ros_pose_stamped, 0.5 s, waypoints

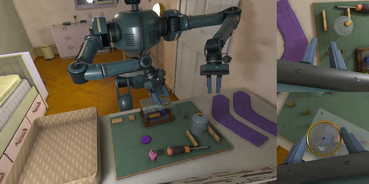R 399 37 127, 39 34 -85, 64 -77 -1, 74. L 487 246 184, 47 -15 -87, -30 -95 0, 26. Base. Camera 993 -201 590, -82 15 -55, 23 97 -7
right_pose: {position: {x: 0.3987, y: 0.0373, z: 0.1268}, orientation: {x: -0.905, y: -0.328, z: -0.253, w: 0.098}}
right_gripper: {position: 0.0736}
left_pose: {position: {x: 0.4869, y: 0.2456, z: 0.1844}, orientation: {x: 0.955, y: -0.148, z: 0.254, w: 0.041}}
left_gripper: {position: 0.0263}
base: {forward: 0.0000, left: 0.0000, turn_left: 0.000}

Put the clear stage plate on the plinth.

right_pose: {position: {x: 0.3954, y: 0.0366, z: 0.1059}, orientation: {x: -0.905, y: -0.330, z: -0.252, w: 0.095}}
right_gripper: {position: 0.0654}
left_pose: {position: {x: 0.4869, y: 0.2454, z: 0.1842}, orientation: {x: 0.955, y: -0.149, z: 0.254, w: 0.041}}
base: {forward: 0.0001, left: 0.0000, turn_left: 0.000}
